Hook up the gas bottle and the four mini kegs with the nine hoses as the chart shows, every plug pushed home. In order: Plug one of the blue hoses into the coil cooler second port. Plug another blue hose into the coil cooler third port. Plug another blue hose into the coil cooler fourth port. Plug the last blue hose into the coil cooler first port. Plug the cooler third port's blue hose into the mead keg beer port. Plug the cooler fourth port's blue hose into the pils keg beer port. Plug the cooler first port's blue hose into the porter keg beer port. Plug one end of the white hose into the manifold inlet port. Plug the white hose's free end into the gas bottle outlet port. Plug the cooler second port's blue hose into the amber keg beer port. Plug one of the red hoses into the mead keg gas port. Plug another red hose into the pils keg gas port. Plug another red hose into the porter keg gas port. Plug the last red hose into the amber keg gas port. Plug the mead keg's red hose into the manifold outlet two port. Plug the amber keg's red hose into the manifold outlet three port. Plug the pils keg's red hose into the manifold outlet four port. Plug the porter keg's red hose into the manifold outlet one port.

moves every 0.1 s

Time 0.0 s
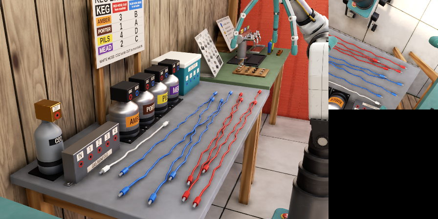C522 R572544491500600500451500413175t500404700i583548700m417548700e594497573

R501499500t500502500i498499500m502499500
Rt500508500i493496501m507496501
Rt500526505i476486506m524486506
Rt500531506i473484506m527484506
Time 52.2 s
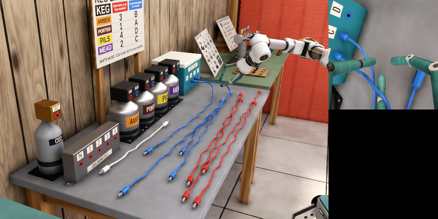C522 R583641707446571545554570454030t500479699i519511699m480507700e700594720

R537500465497522496500m504504499
R526499468497523497500m504505499
R516498473498524497500m503504500e450469493
R504498479499524498500m502502500e444465489
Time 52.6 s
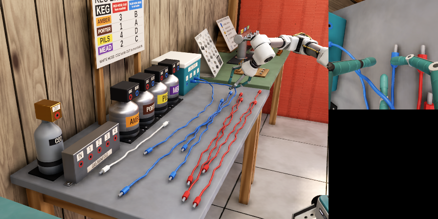C522 R593642698462574555542567439030t500479699i519511699m483512699e688586718

R497497483500524499500m501501500
R493497485500525499500
R492497486500525500500
R491497486500525500500m498499500
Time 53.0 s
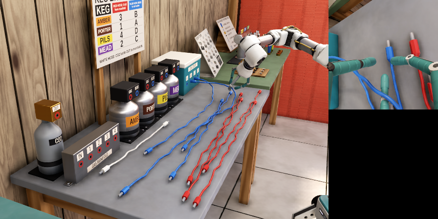C522 R592641694479575563524567429030t500479699i519511699m484513699e670576713

R491498486500524500500m498498500
R490498486500524500500e457486476
R491498486500523500500
R492497487501521500500e466487477
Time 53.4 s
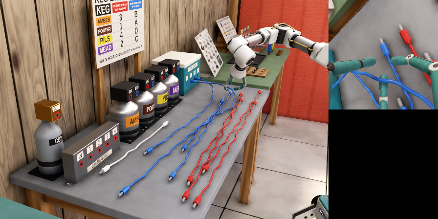C522 R589641690497575566504566425030t500479699i519511699m482511699e655571705

R493498489501518500500e472487479
R495498492500515500500
R496497494500511500500
R499497496500507500500
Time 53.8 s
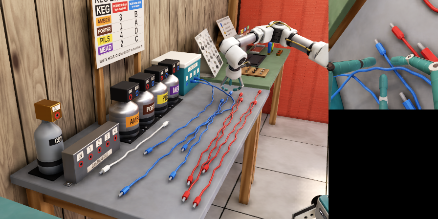C522 R588641687508574566492567426030t500479699i519511699m482511699e647567699

hold
hold
hold
R505496516500503501500
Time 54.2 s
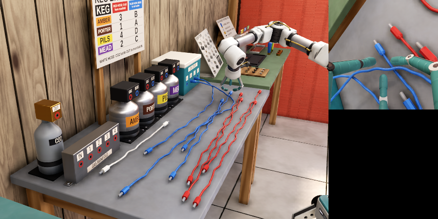C522 R588641687510574566491567426030t500479699i519511699m482511699e646567698

R509493533500506501500
R512490545500509501500
R512489545500510501500
R510489539500510501500
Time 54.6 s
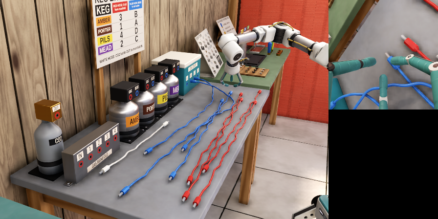C522 R592638701515575565483566427030t500479699i519511699m482511699e653569703

R509492531501509500500e512502508
R506509520501507500500e504506504
R503527510e497511501
R501537503e494513500
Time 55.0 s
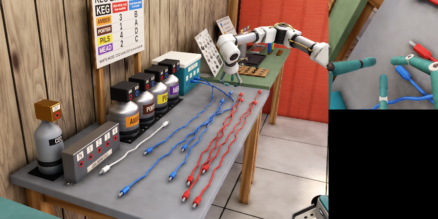C522 R593643707520574564478567429030t500479699i519511699m482511699e656570705

R501535499
R499524493
R496513487
R494506482
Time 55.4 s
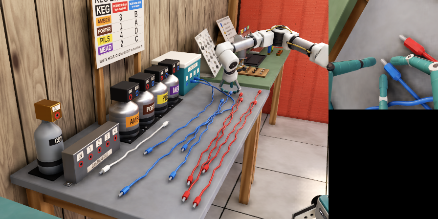C522 R593651705520574564477567429030t500479699i519511699m482511699e653573704

R493502480
R493503480
R494505481
R496505486
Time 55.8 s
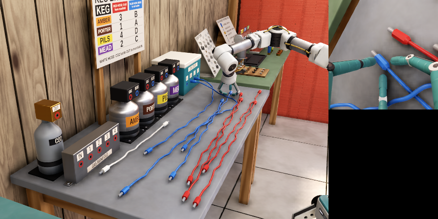C522 R590652699520574564477567429030t500479699i519510699m481510699e648573701

R498505492
hold
Ri500503501m500503501
Ri500505501m500505501
Ri499506501m500506501
Ri499507501m500507501
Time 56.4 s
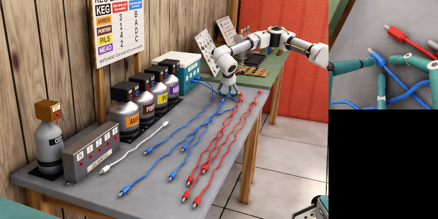C522 R590653698520574564477567429028t500479699i519506699m481507699e646574700

Ri499508502m500508502
Ri475490491m525490491
Ri474490490
Rm519491492
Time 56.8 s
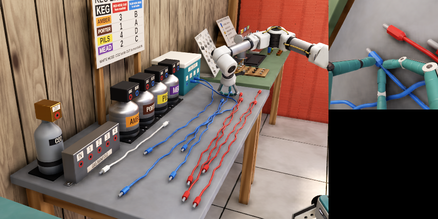C522 R589654698520574564477567429012t500478699i507501695m492501695e646574700

hold
hold
hold
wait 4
R501491500500498500500
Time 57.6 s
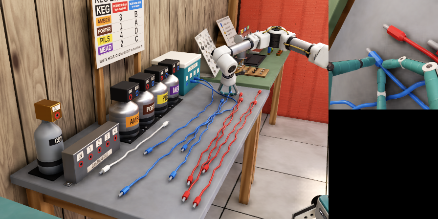C522 R590654698520574564477567429012t500477699i508501695m492500695e646574700

R501484501500496500500
R501477504501490500500
R500474507502484500500
R499474511502479500500e524491513
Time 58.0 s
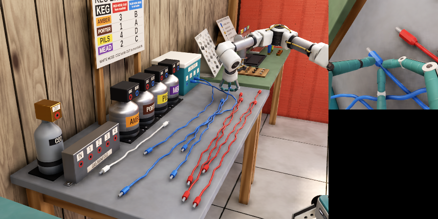C522 R589647700512574566486567428012t500477699i508501695m492500695e650572702

R498475515503477500500e529492516
R497477519503476500500
R496478521503475500500
R496481524503475500500
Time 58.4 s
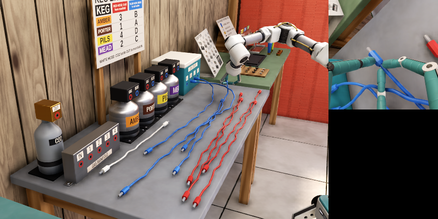C522 R586640707493572569506569428012t500477699i508501695m492500695e661570708

R494483525503475501500
R493486526503475501500
R493487527503475501500
R492490528503475501500
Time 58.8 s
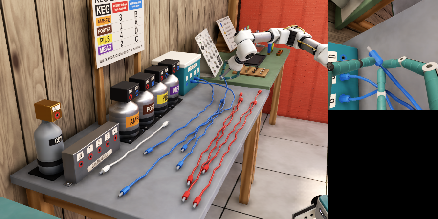C522 R582635716473570566526571435012t500477699i508501695m492500695e676576715

R492492529503474502500
R491495529503474502500
R490497529503475502500
R489500529503475502500
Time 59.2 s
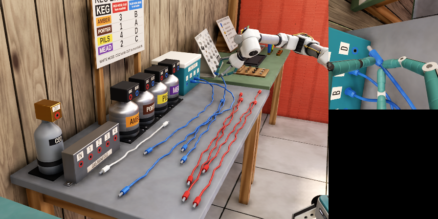C522 R578634725454568557542573446012t500477699i508501695m492500695e691587719

R489503528503475502500
R488508527502475502500
R488511525502475502500
R488514521502477503500
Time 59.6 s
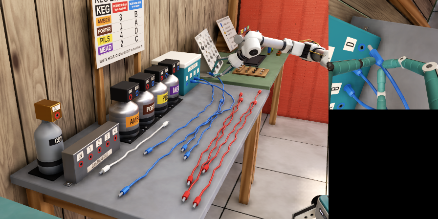C522 R572638733439566543554575461012t500477699i508500695m492500695e703597719

R490514516501480503500
R492513511501484502500
R494511507501489502500
R496507504
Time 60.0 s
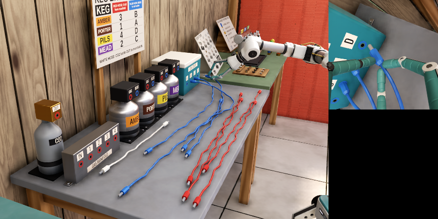C522 R569642736431564533558577472012t500478699i508500695m492500695e708601719

hold
hold
hold
hold
R499497501499495498500
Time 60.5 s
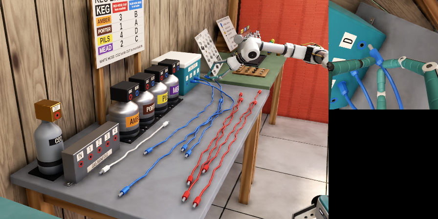C522 R568643737430564532558577473012t500478699i508500695m492500695e709601719

R497496503498490495500
R495495504498486494500
R494494505498485493500
R494494505498485493500
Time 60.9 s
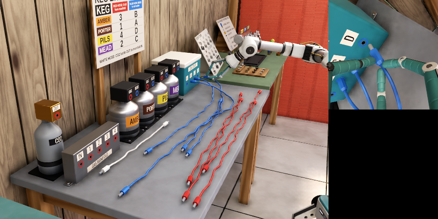C522 R567643737431569522565573479012t500478699i508500695m492500695e707600719

R494494504498485494500
R493495504499489496500
R493496503
R495497502
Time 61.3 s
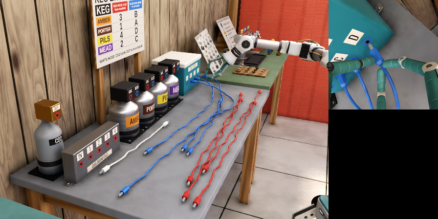C522 R564642739433573512572568487012t500478699i508500695m492500695e702596719

hold
R500498499500500500500
hold
hold
hold
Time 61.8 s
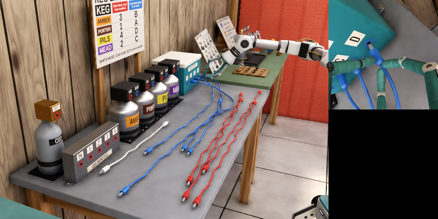C522 R563642739433573511572568487012t500478699i508500695m492500695e701596719

R501498499
R500498499
R498498500
R496498501
R495497502
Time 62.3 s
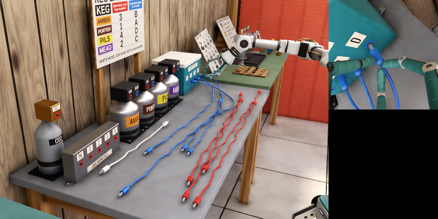C522 R562642739433573511572568487012t500478699i508500695m492500695e700595719

R494497502500501501500
R493497502501504505500
R491498502502507510500
R490498502504510515500i483495493
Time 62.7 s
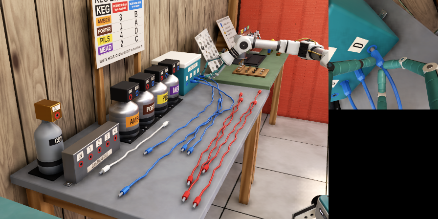C522 R560641741429569516567573485012t500478699i507502695m492502695e700595719

R488499503505511517500i481493492
R486499503505512517500i480492491
R483496503505511517500i480491490
R482495503504508513500m517492494
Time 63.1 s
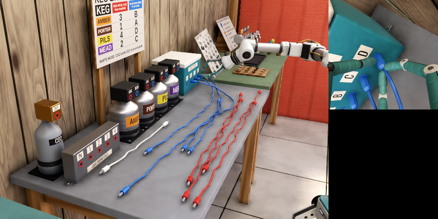C522 R557641743422555529551584481014t500479699i505507694m490505695e703597719

R484497503i480489490m518492493
R485495503m519490493
R487496503
R493499500i480485492
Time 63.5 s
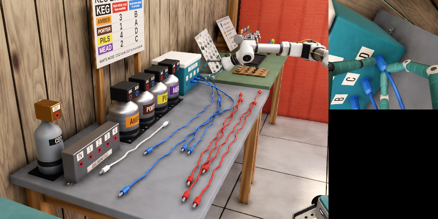C522 R556640743421552532548585480017t500479699i505510693m490508694e703597719

R501501496
R505502494
R508502493m518491494
R506500494m519494494
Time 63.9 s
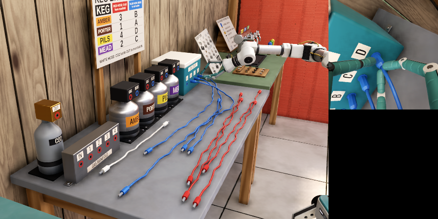C522 R558642742420551532547586481011t500479699i506501694m491500695e705598719

R504498495i479492491m520495493
hold
Rm519497492
hold
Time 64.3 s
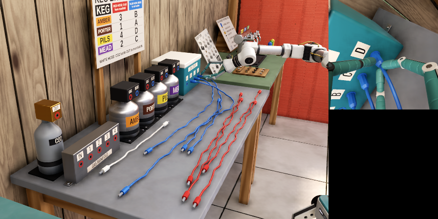C522 R558642741420550532547586481011t500479699i506500694m491498695e707599719

hold
R502497497i515513506m488515505
R503497497i518516507m486517506
R504497497i519515506m485517505
R505496497i504503501m496502501
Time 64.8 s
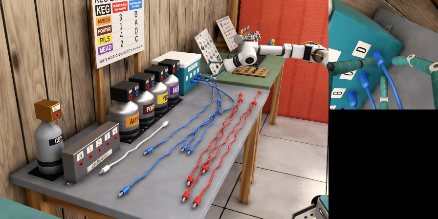C522 R559641741419550532546587481037t500479699i523515701m478515701e707599719

R506490495i496497499m502496499
R509482492i495495499m504495499
R511473483500504499500i497497499
R513468472499509498500
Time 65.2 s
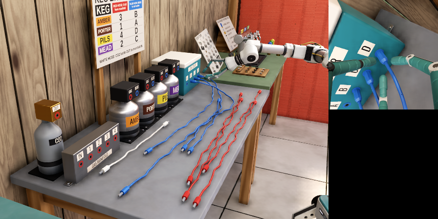C522 R561637739420550532547586481031t500479699i519511700m481511700e709600719

R512468459498515496500
R511472451498520495500
R509478446498523495500
R507484443497525495500
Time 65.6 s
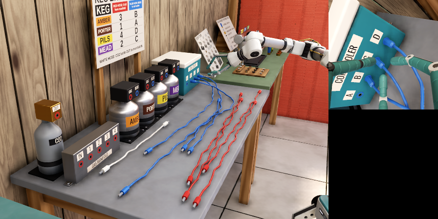C522 R565629725430555545546583470030t500479699i519511699m481511700e701594719

R505489442497525495500e430454492
R504493441497525496500e424450485
R503496441497525496500e422448476
R503499441496525496500
